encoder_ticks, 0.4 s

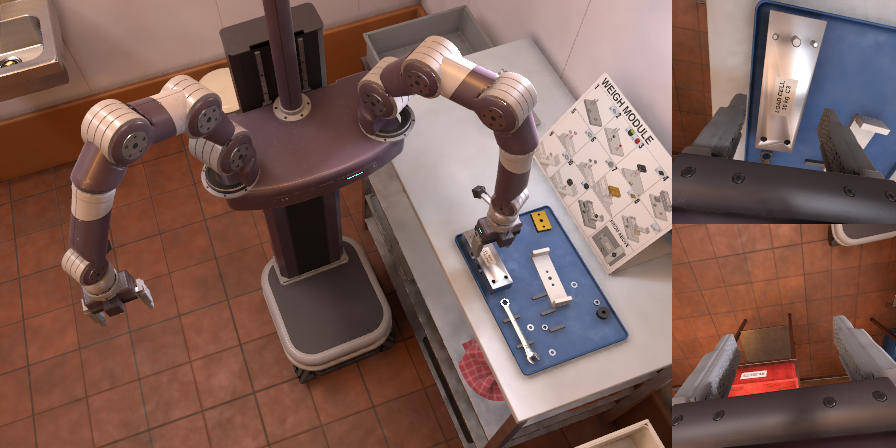R joints 60 15 36 97 0 32 -60, 239 -499 243, 0 0 -100, 0 100 0, 94. L joints 30 39 36 98 1 7 -34, 343 352 94, -1 -1 -100, 5 100 -1, 72. Torso joints 888. Base. Camera 909 -224 1496, -48 15 -87, 37 93 -4
2732,2213,2462,3153,2048,2413,1364,94,2391,2490,2461,3164,2055,2132,1663,72,888,0,0,2048

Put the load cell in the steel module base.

2733,2213,2462,3153,2048,2413,1363,94,2389,2578,2472,3098,2056,2099,1671,72,888,0,0,2048
